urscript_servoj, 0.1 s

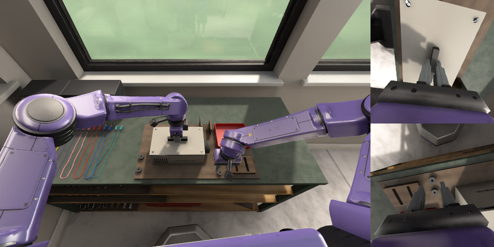R joints 115 43 36 124 69 59 -116, 381 -194 80, 0 0 -100, 10 100 0, 39. L joints 101 6 60 78 -50 -76 -9, 515 -12 133, 0 0 -100, 100 -9 0, 13. Torso joints 818. Base. Head -6 52. Camera 126 -8 728, 62 -6 -78, -10 -100 0
servoj([1.9992, 0.7587, 0.6313, 2.1695, 1.2055, 1.0235, -2.0208]) # right
rq_move(149) # right
servoj([1.7691, 0.1124, 1.0417, 1.3672, -0.8725, -1.3337, -0.1613]) # left
rq_move(219) # left
set_torso([0.818])
set_base([0.000, 0.000, 0.0000])
set_head([-0.0999, 0.8996])

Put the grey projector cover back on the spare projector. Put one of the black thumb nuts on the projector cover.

servoj([1.7608, 0.1115, 1.0349, 1.3657, -0.8824, -1.3211, -0.1640]) # left
rq_move(235) # left
